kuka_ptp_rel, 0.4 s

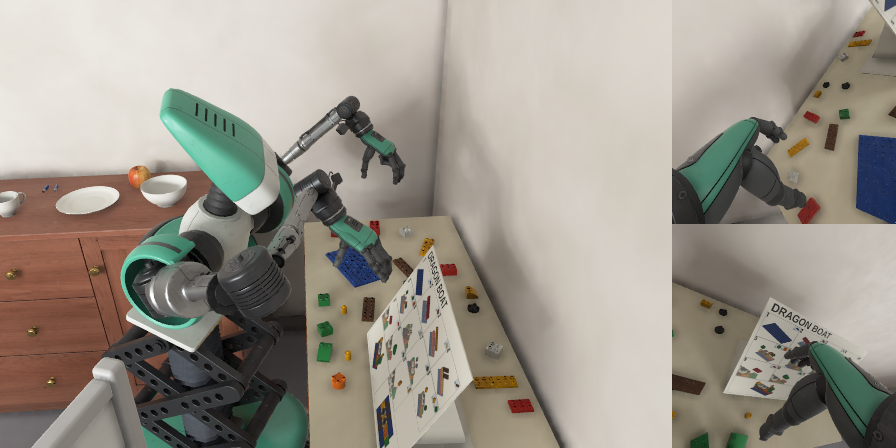R joints 134 22 -85 119 -99 96 -83, 429 41 963, 0 0 -100, 100 0 0, 96, tips 15 -12 123, 21 106 124, 4 106 125, -13 107 122, -28 104 102. L joints -34 60 95 121 94 -95 0, 348 494 970, 0 0 -100, -100 3 0, 84, tips 15 4 124, 23 -93 126, 6 -97 125, -10 -40 66, -21 -39 60. Torso joints 116. Base. Camera 745 -989 1700, -30 81 -50, 94 33 -2

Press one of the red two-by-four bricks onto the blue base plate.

L: PTP_REL {A1 -0.45, A2 2.39, A3 -10.55, A4 -3.38, A5 2.42, A6 8.63, A7 -12.02}
L: GRIP(52.4)
L: SET_thumb({thumb_x 0.0, thumb_y -12.4, thumb_z 0.1})
L: SET_index({index_x 0.2, index_y 9.2, index_z 0.2})
L: SET_middle({middle_x -0.1, middle_y 10.3, middle_z 0.0})
